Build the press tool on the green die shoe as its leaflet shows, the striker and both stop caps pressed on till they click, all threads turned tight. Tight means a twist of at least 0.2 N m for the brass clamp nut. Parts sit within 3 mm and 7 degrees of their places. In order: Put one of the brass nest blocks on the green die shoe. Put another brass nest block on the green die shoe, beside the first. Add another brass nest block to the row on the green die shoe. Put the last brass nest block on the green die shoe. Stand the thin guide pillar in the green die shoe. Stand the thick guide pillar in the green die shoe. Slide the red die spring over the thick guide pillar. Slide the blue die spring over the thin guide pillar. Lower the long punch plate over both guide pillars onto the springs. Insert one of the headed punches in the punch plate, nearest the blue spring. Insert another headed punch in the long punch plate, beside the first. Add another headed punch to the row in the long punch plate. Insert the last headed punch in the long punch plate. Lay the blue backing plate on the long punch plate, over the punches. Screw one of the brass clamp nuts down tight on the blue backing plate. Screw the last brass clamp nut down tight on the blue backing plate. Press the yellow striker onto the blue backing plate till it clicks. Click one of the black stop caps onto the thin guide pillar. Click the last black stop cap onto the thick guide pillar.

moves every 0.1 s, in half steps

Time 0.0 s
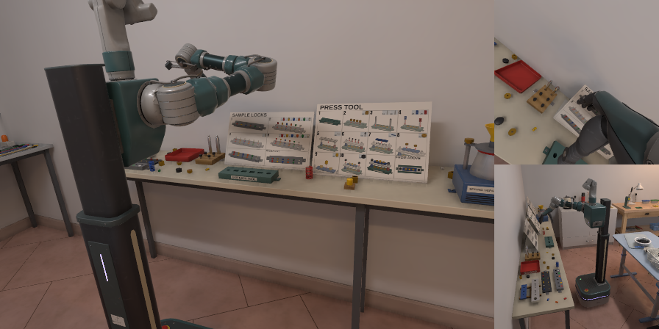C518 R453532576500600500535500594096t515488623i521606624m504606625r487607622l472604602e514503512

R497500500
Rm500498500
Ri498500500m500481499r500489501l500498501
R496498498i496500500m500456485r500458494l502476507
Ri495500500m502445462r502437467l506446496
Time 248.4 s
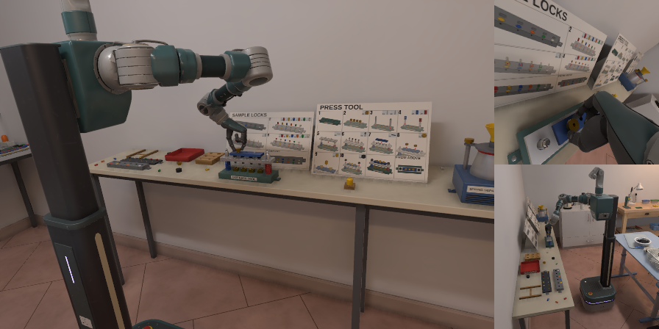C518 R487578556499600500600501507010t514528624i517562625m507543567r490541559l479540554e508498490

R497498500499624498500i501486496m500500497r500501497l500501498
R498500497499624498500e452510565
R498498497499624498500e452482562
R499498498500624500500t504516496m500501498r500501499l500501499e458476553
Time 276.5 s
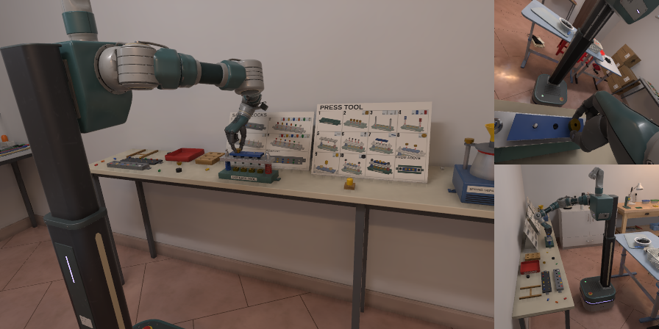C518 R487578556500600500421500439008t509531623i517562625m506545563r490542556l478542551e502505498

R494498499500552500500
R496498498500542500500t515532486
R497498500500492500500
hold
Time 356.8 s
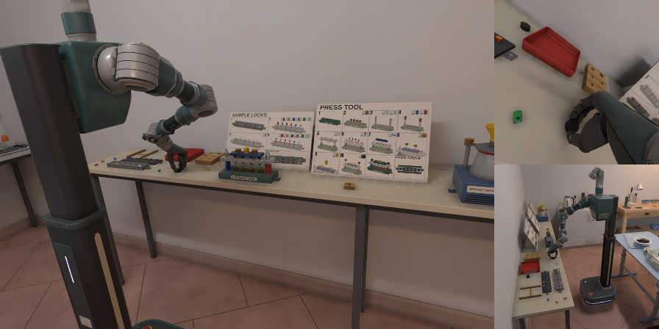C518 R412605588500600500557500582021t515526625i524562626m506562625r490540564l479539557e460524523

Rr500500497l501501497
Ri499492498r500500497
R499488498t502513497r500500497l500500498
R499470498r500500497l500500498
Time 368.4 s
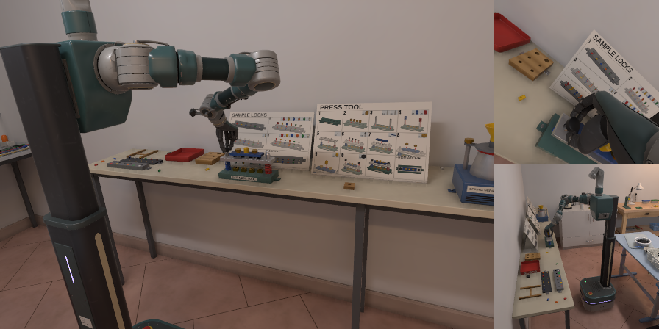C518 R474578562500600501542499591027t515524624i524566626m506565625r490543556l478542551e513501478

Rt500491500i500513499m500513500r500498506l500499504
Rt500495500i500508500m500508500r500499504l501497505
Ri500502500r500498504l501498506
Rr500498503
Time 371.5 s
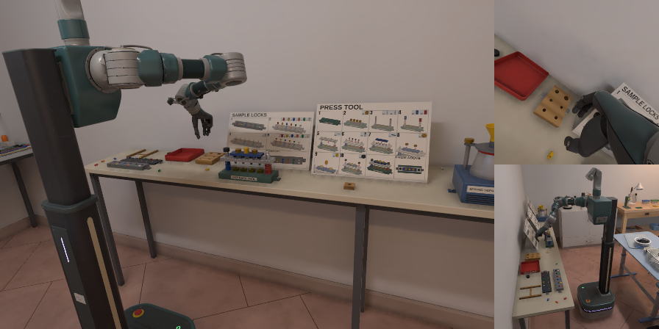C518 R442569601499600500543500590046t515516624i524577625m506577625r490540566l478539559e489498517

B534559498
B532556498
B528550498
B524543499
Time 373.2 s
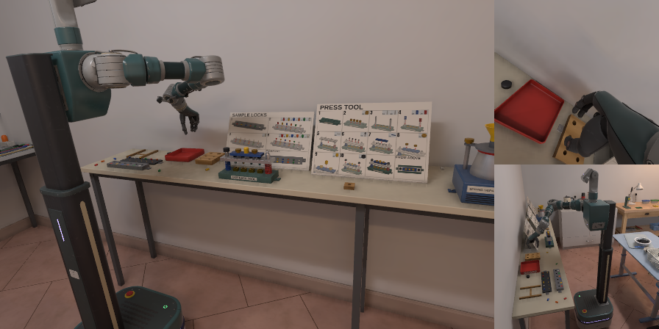C518 R422569629499600500544500590046t515516624i524577625m506577625r490540566l478539559e467498548

R448508543
R433512557
R419518568
R411524574500498500500
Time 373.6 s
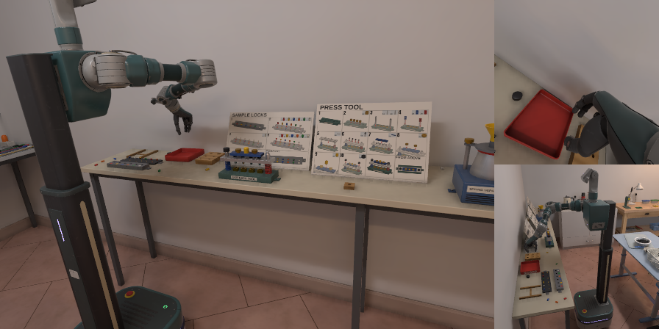C518 R410572640500600500544501590046t515516624i524577625m506577625r490540566l478539559e457501561

R408530577
R408536577502498499500
R413546573
R420554567
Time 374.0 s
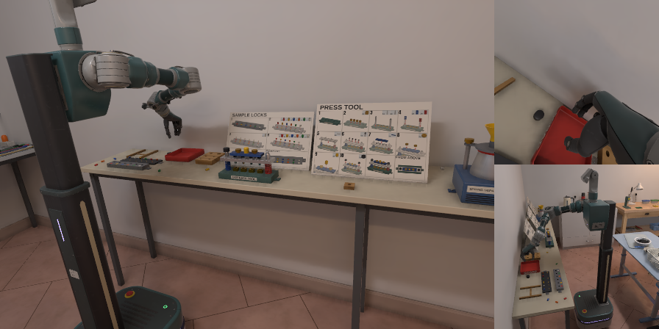C518 R392579656500600499543501590046t515516624i524577625m506577625r490540566l478539559e438507575

R435562556
R449564542e418556521
R470562526e440562504
R486558511e459560494
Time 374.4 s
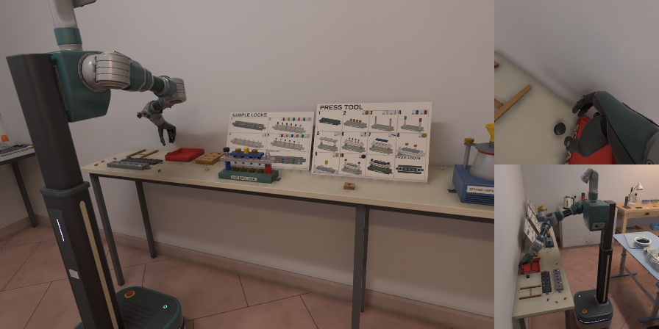C518 R381592665500600499543501590046t515516624i524577625m506577625r490540566l478539559e421518580

R497544502e477546490
R499530498e485534491
R499514498
hold
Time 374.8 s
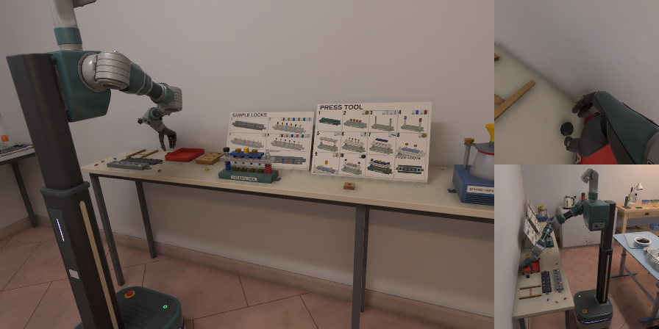C518 R381599666500600500543501590046t515516624i524577625m506577625r490540566l478539559e418525578

hold
hold
R502506496t500505500i500495500m500495500
R502516496
R501524494t500505500i500495500m500495500
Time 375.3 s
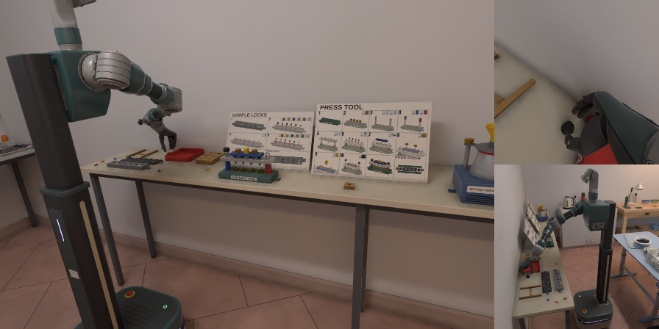C518 R382600665500600500543500590039t515519624i524574625m506573625r490540566l478539559e418525578

R499528496t500504500i500495500m500495500
R499524496t500504500i500495500m500495500
R500518497t500504500i500495500m500495500
Rt500504500i500495500m500495500
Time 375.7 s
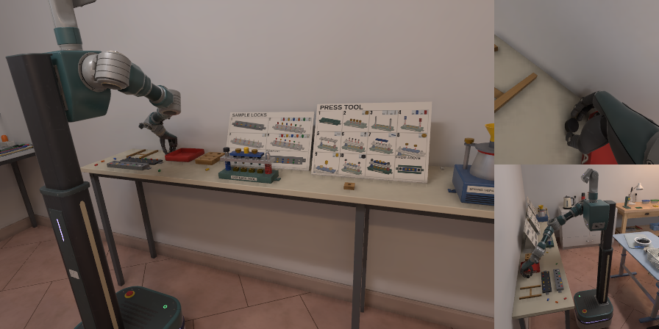C518 R382605665500600500543500590029t515524624i524568625m506568625r490540566l478539559e416528577

Rt500504500i500495500m500495500
Rt500505500i500495500m500495500
Rt499500500i500495500m500499500
Rt500505499i499498499m500498499
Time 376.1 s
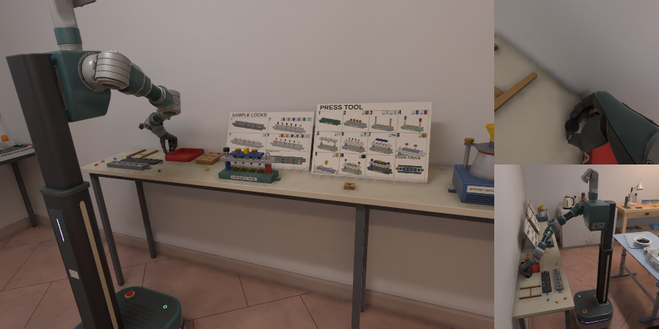C518 R382605665500600500543500590023t515526625i524564626m506564626r490540566l478539559e416528577

R499500498t501511497i499496498m500496498r500500497l501501498
Rt502515496m500495497
Rt501511497m500496498r500500497l501501497
Ri499495499m500495498r500500497
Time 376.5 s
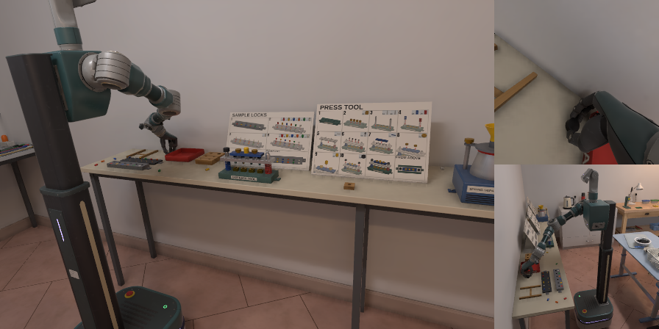C518 R382605665500600500543500590021t515528624i524564625m506564625r490540563l479540557e416528577

Ri499494499l500500498
Rt501510498r500500497l500500498
R499488498
R500470497t501511497m499494498r500501497l500501498
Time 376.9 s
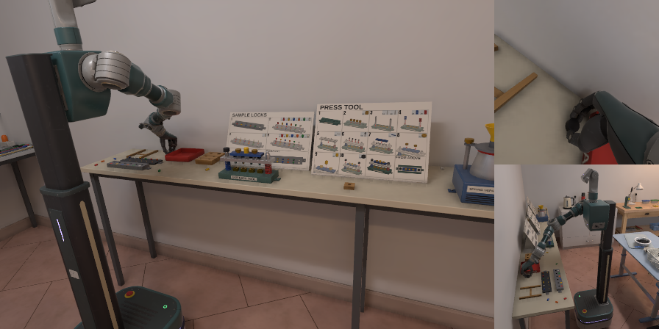C518 R382604665500600500543500590022t515527624i524564626m506564625r490540560l479540554e416528577

R511446489502502499500
R529428472500504500500r500501497l500501498
R552420449500508500500t501512497i499494498l500501498
R574424432500510500500t501513497i499493498m500493498r500501498
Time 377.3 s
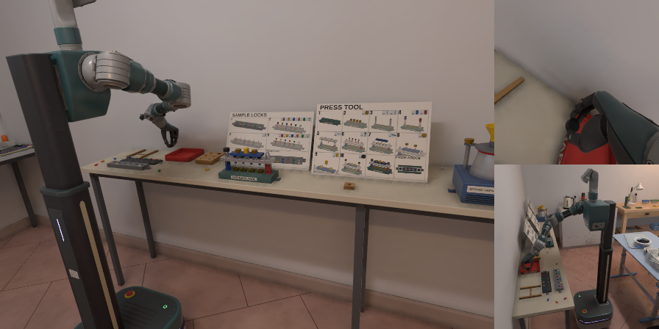C518 R389590658500600501546499589021t515528624i524564625m506563625r490541557l478541552e428521576

R587436420499510498500t501514497l500501499e611470447
R593446415497510500500r499502499
R592454410498510501500
R595458411498512501500
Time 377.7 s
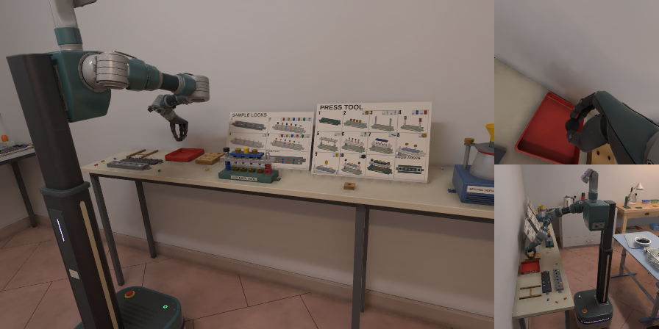C518 R408580641500600501552499585021t515528624i524563625m506563625r490543556l478542551e450515563

R595466408497512500500
R597468409497512500500
R597470409499512498500
R598472408499514498500
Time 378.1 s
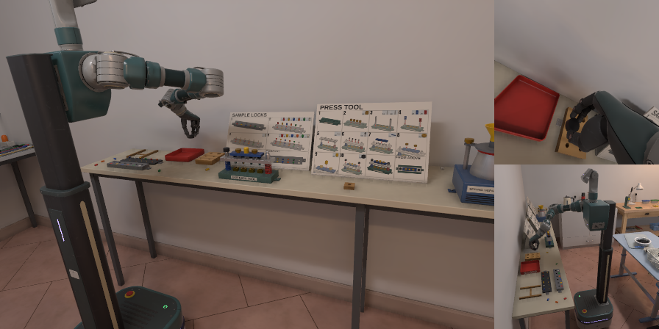C518 R428573623500600501559499581021t515528624i524563625m506563625r490543556l478542551e467509545

R597476407497512500500
R595478408498512501500
R597478409500512500500
R598480408500512500500
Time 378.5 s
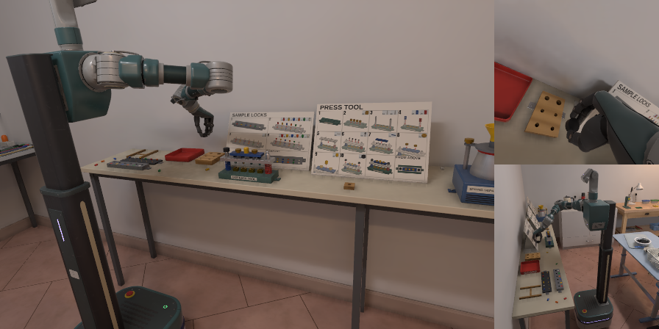C518 R445569607500600500565500576021t515528624i524563625m506563625r490543556l478542551e477504522

R598482408499512498500
R597484407499512498500
R595486408499512498500
R597488407498512501500
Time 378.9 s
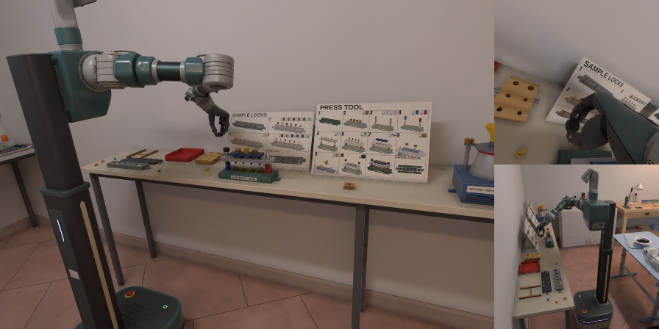C518 R468566587501600500572499570021t515528624i524563625m506563625r490543556l478542551e479499496

R598488408498512501500
R598490408500512500500
R597492409499512498500
R597494407499510498500
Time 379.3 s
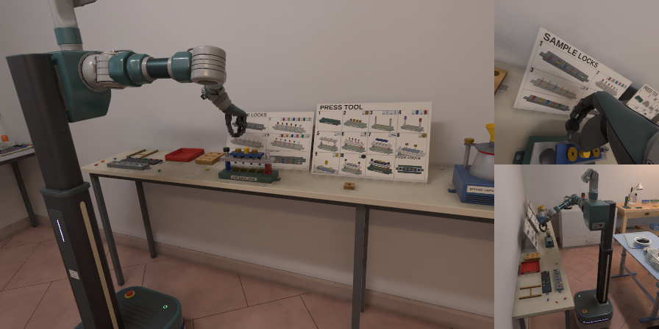C518 R488564568500600500577500563021t515528624i524563625m506563625r490543556l478542551e475494474

R597498407500510500500
R597502407500510500500
R590504414500508500500
R579510423500506497500e476494460
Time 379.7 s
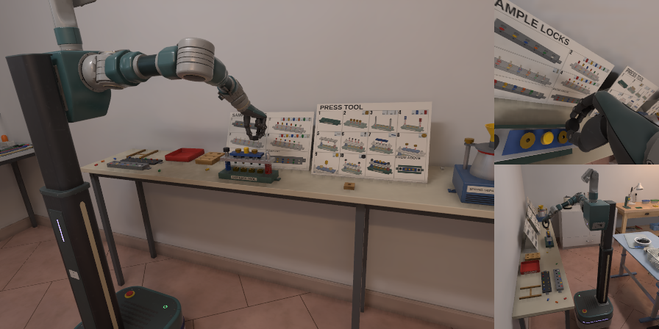C518 R508565550500600500581500559021t515528624i524563625m506563625r490543556l478542551e468490460

R563518438500504497500
R547526453
R528530471500502500500
R510530487t501514496i498492498
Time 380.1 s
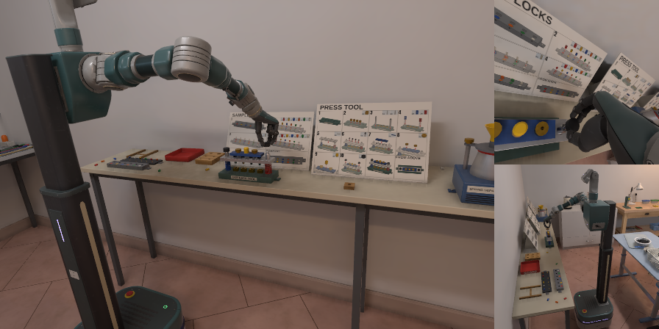C518 R517571542500600500582500557021t515528624i524563625m506563625r490543556l478542551e466490457

R499522498
hold
hold
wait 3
R498500501
